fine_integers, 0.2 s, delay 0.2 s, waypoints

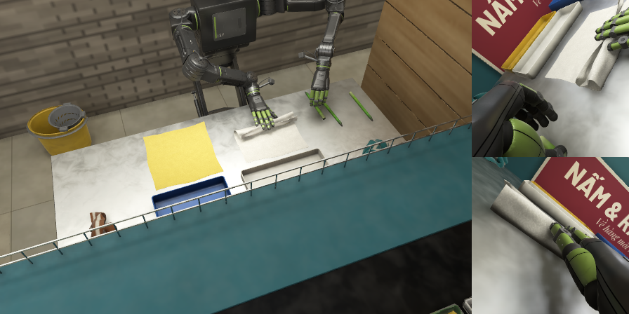R 521 18 829, 46 -2 -89, 89 -4 46, 30, tips 55 104 74, 27 144 96, 4 154 102, -18 145 97, -40 123 85. L 546 244 925, 14 -9 -99, -82 55 -17, 33, tips 15 -23 124, 21 -71 126, 4 -71 125, -13 -72 121, -28 -73 109. Base. Camera 1711 -509 2164, -61 20 -77, 33 94 -2
52135,1820,82883,19936,19101,4664,2955,5475,10432,7446,2701,14422,9611,434,15352,10193,-1773,14494,9727,-3990,12276,8518,54568,24366,92549,-14308,26961,-2256,3315,1473,-2283,12420,2103,-7095,12585,402,-7103,12548,-1256,-7161,12137,-2772,-7348,10920,0,0,0

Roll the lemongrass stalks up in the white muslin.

52215,1827,82673,19984,19161,4552,2741,5135,10490,7473,2676,14147,9853,394,15309,10207,-1761,14493,9748,-3997,12189,8600,54547,24344,92569,-14437,26927,-2217,3423,1468,-2294,12420,2121,-7132,12528,402,-7083,12486,-1253,-7166,12133,-2764,-7310,10912,-3,-2,-1
